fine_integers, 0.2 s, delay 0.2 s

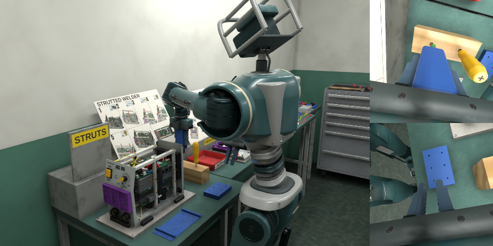R 236 -165 931, -1 56 -83, 100 2 0, 19. L 493 -143 984, 0 0 -100, -100 -2 0, 42. Base. Camera -421 1026 1480, 59 -77 -26, -80 -60 -2
23591,-16533,93054,-18613,-18930,-5714,1883,49324,-14284,98414,22369,-22032,-55,4188,0,0,0

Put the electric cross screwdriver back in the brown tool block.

23556,-16540,93048,-18611,-18931,-5711,1883,49311,-14312,95922,22371,-22051,-13,3182,4,-7,0
